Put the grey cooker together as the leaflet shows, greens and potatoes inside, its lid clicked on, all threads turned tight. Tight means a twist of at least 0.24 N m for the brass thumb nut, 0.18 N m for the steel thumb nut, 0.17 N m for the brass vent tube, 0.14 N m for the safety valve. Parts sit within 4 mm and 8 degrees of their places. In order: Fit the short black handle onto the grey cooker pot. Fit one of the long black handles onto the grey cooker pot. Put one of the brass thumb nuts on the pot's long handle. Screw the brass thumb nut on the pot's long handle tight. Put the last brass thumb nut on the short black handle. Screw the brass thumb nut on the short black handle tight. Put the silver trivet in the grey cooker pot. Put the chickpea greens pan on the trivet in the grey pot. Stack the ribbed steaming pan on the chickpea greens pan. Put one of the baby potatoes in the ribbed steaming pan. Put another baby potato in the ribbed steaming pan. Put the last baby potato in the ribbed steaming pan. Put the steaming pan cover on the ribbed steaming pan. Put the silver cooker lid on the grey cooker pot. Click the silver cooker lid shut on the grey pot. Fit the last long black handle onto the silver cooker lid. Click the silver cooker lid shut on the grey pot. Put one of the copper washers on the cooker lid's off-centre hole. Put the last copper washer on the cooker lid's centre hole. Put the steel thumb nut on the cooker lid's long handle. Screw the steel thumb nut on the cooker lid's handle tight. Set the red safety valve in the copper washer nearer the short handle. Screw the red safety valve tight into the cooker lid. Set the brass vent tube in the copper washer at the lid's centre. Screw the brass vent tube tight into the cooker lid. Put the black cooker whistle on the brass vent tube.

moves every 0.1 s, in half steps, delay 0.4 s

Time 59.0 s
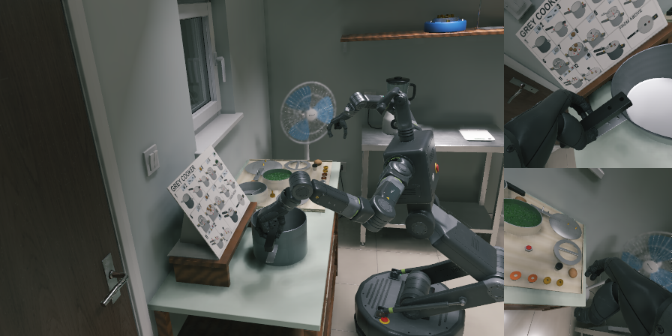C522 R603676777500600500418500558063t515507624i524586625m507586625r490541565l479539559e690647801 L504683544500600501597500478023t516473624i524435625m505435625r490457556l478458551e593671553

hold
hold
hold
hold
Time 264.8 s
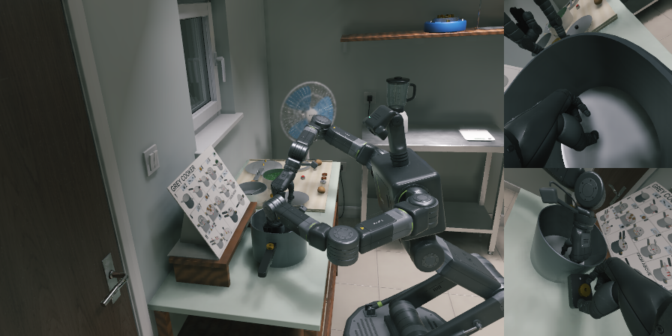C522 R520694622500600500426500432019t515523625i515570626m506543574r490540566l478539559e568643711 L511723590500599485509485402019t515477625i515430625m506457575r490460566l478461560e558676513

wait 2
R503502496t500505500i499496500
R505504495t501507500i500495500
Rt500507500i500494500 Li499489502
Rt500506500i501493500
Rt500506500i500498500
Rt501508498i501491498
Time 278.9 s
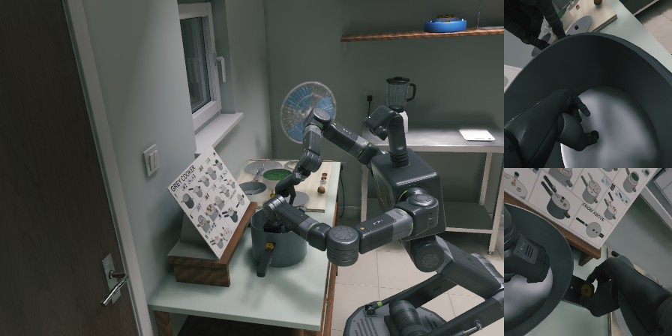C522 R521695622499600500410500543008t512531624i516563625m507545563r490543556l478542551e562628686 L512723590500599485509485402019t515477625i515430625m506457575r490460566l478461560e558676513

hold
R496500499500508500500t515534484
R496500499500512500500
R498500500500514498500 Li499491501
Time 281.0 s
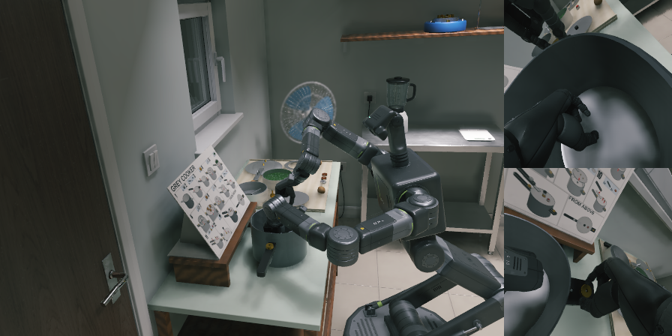C522 R521695621500600500419500559014t513527624i516567625m507545563r490543556l478542551e561627680 L512722590500599485509485402019t515477625i515430626m506457575r490460566l478461560e558676513

R498478500m500499504r500500502l500500502
R498466500r500500502
R498464500r500500502e514480500
R498472500r500500502l501500501
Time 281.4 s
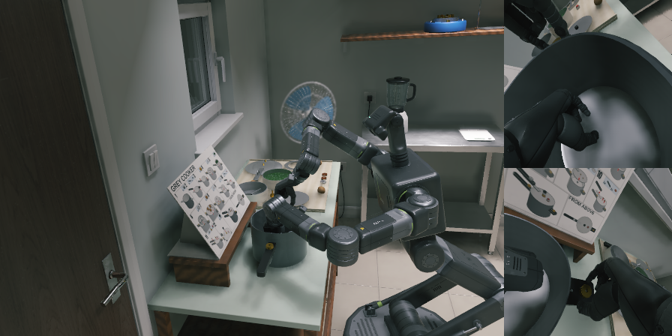C522 R521695621500600500419500559024t515520624i515574625m507544571r490541562l478540556e561627680 L511722590500599485509485402019t515477625i515430625m506457575r490460566l478461560e558676513

hold
R498498498
Rr500499501l500499501
hold
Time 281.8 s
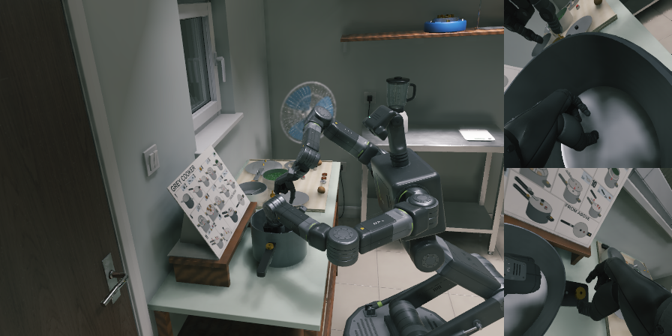C522 R521688622500600500419500559023t515520624i515574625m507543574r490541564l478540558e563625681 L511722590500599485509485402019t515477625i515429625m506457575r490460566l478461560e558676513

hold
Rt500497501i500505501m499500505
Rt500487502i502515502m499505523
Rt500476500i504524500m498527543
Rt501473498i506524498m499552544
Rt501480497i506516498m500555527
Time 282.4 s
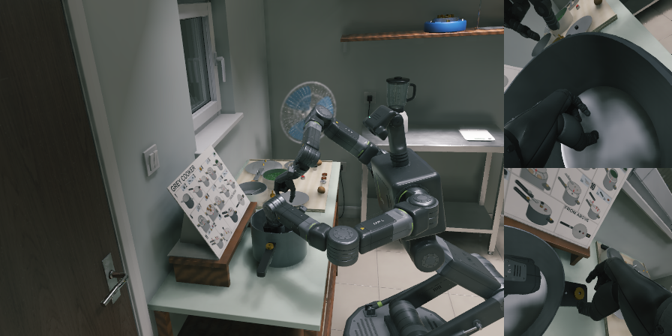C522 R521687621500600500419500559024t515520624i515574625m507543574r490540566l478539560e563624681 L511723590500599485509485402019t515477625i515429625m506457575r490460566l478461560e558676513

Ri505508498m503535506 Li498493502
Rt500497499m502517499
hold
R498500502t500502501i500499500m500496500 L500536488
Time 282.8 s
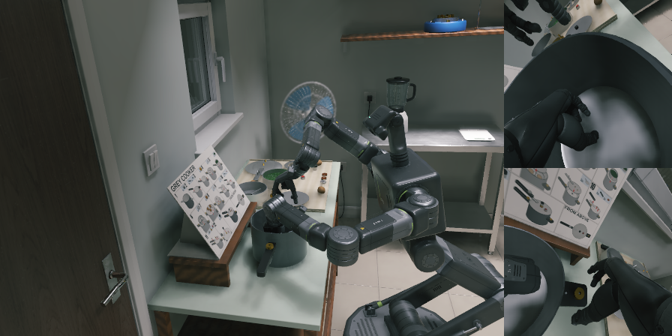C522 R521687621500600500419500559082t515493625i520601625m504580624r490540566l478539560e563624681 L511723590500599485509485402019t515477625i515429625m506457575r490460566l478461560e558676513

R502502516t500508501i500494499m500488500 L500520488
R505504537500498500500t500513501i500492499m500487500 L500498488
R509506566500496500500t500514501i500493499m500487500 L500460488492498499500i499494501
R514508591500494500500i500492499m500488500 L501420490494496499500
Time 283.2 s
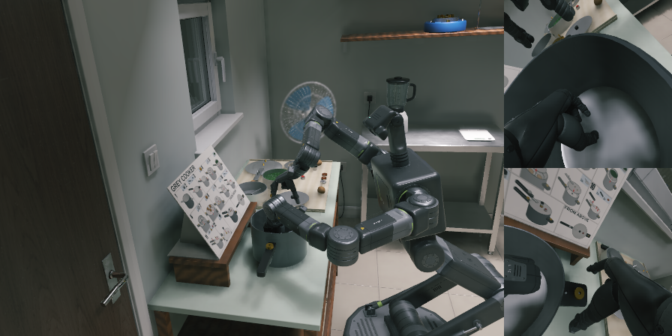C522 R521687621500600500419500559096t515488623i524601626m506606625r490540566l478539560e563624681 L512722590500599485509485402019t515477625i515430626m506457574r490460566l478461560e558676513

R522508606498492498500i500488500m500488500e545518603 L512390487498488500500i501504499e507442491
R525510612498492498500t499502498i500488500m500488500e554524608 L517386476502480500500i501506498e517442476
R521512612498492498500t499507499i500488500m500488500e558534605 L522394455504468503500i501506499e530450456
R519514610500492498500t500510500i500488500m500490500 L526406439506460501500i500503499e542458443
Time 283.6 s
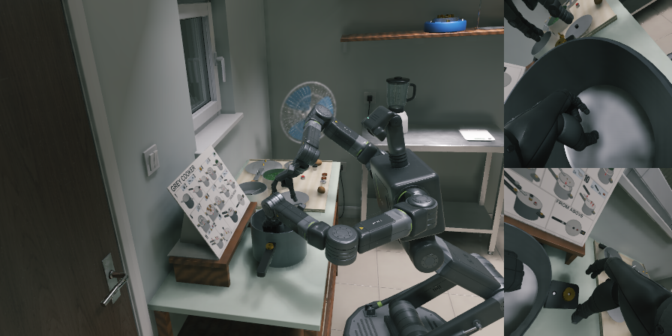C522 R521689631500600500418500557073t515502627i524592625m506589625r490540566l478539560e566625688 L511718587502598482510482402022t515477625i514423627m506457575r490460566l478461560e558674513

R517514609500494498500t500511500i500495500m500495500 L529418423508450501500
R520512608500494498500t500511500i500495500m500497500 L534428416508444503500
R519510610500492498500t500511500 L539440408507438505500
R519510612500492498500t501506499i500494499m500495499r500500499l501501499 L541450407507436505500
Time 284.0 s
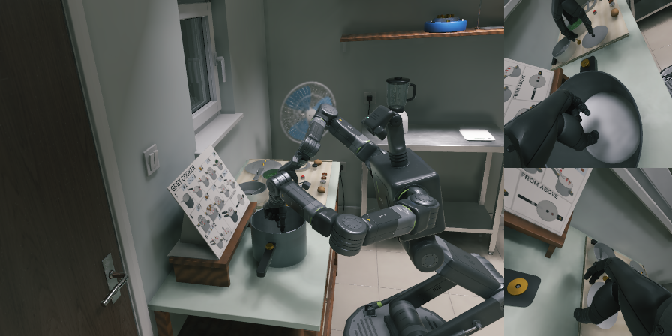C522 R526691654501600498415502552052t515508624i524576625m506574625r490540566l478539560e576630711 L515695581504599484526484405020t515477625i515429626m506457575r490460566l478461560e561663508

R519512610500492500500t500501500i500499500m500499500r500501500l501500500 L541466405507436505500
R517512609500494500500t500502500i500499500 L541480405507436507500
R517512609500494498500t501513497i499495499m500496498r500500499l500500499 L538490410505438507500e584504447
R519512612500492498500t500501500i500501500m500501500r500499500l499500500 L536496416503442506500
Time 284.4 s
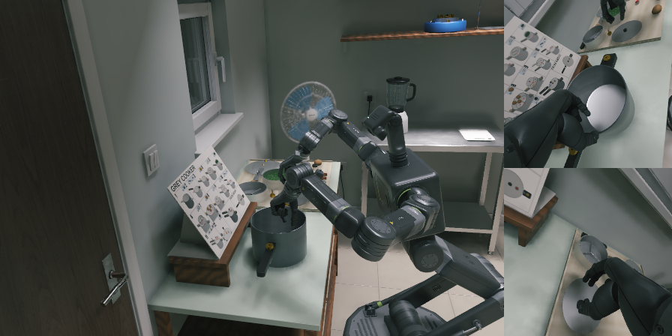C522 R529693677503600498412503547033t515522624i524570625m506569625r490540566l478539560e592642730 L522681564505600492563491423019t515477625i515430625m506457575r490460566l478461560e575657492

R519512610500492498500t500498501l500500501 L529500435501454504500
R519512610502492498500r500500501l500500501 L520500458501470504500
R519512612502492498500 L511498479500486502500
R517512611500492498500 L503500492
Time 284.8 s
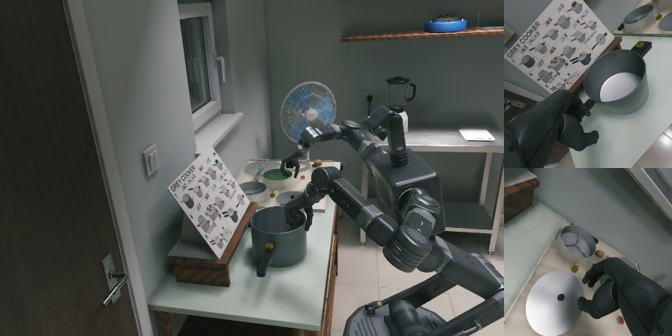C522 R533696700503600497410504543021t516529623i523565625m506566624r490540565l479539559e610659741 L530677545502600499591498458019t515477625i515430625m506457575r490460566l478461560e593658479

R517512611500494498500
R519510610500494498500e533538496 L500500500
R519510610500492500500e525534495 L502500498500500500500
R519512610500492500500e521520497
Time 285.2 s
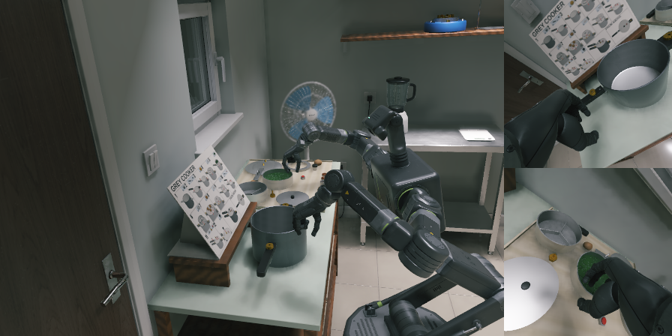C522 R537698723505600498407505538030t515524625i523569625m506569625r490540566l479539560e624674744 L533677538500600500597500476019t515477625i515430625m506457575r490460566l478461560e603659475

R519510610502492498500
R519510610502492498500 L500500500
R517508609500492498500
R517510609500494498500
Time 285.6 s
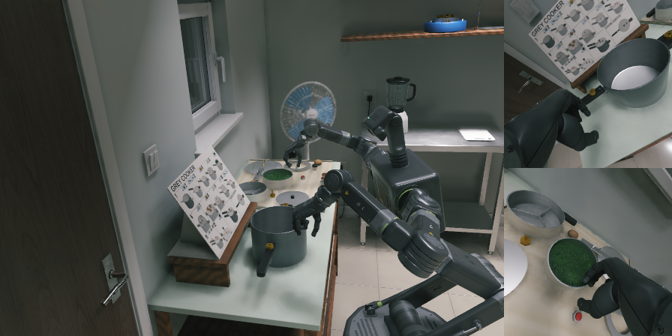C522 R540701746506600497406507533030t515524625i523569625m506569625r490540566l479539560e631682744 L533677538500600500597500476019t515477625i515430625m506457575r490460566l478461560e602660475

R517510609502494498500
R520514608502492500500
R516530591502492500500
R513548570
